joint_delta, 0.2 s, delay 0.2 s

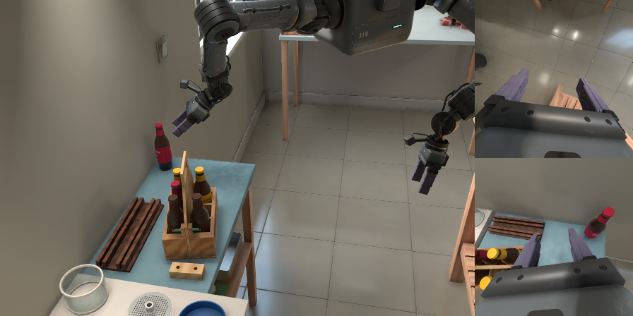R joints -47 112 -82 128 22 -62 23, -140 -647 259, -26 -71 -66, -94 33 1, 56. L joints 60 22 -97 98 -53 -25 -152, 378 -33 122, 6 -35 -94, -81 53 -25, 94. Torso joints 580. Camera 1255 -1038 1074, -76 33 -56, 43 90 -6

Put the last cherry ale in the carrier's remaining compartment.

R486349406388669492417500 L499500499499501500499500 T501
